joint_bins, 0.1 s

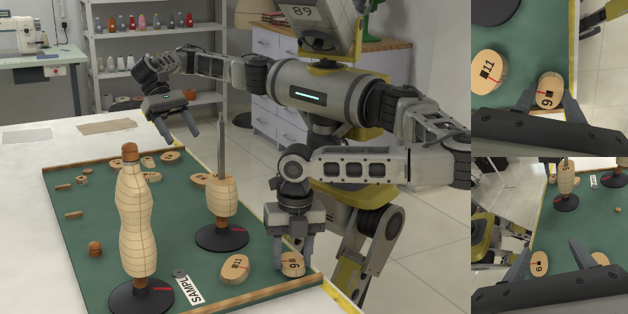R joints 85 88 -79 121 -46 70 -62, 329 -222 160, -1 74 -67, 100 1 0, 71. L joints 92 56 -98 115 -92 84 114, 396 223 32, 0 0 -100, -82 57 0, 48. Torso joints 377. Base. Camera 1074 810 613, -62 -69 -38, -74 67 0

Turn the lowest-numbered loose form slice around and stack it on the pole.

128 128 128 128 128 128 128 164 128 127 128 127 128 128 112 88 128 128 128 128
